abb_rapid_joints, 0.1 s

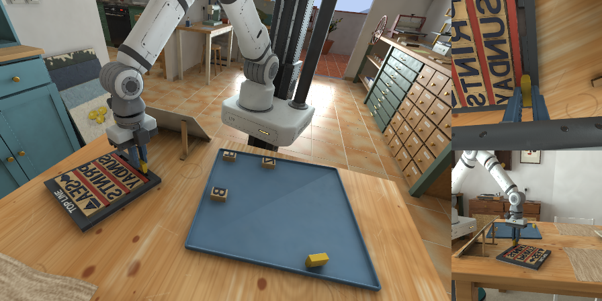R joints 6 38 98 0 45 86, 613 -54 66, -1 0 -100, -100 3 1, 13. Torso joints 422. Base. Camera 865 386 460, -68 -43 -59, -58 81 8
MoveAbsJ [5.5,37.7,98.2,0.0,44.8,86.4], vmax, fine, tool0;
g_MoveTo 12.9;
Set_torso [421.6];
Set_base [0.0,0.0,0.0];

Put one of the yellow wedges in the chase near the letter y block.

MoveAbsJ [5.5,38.3,98.5,0.1,44.0,86.4], vmax, fine, tool0;
g_MoveTo 7.8;
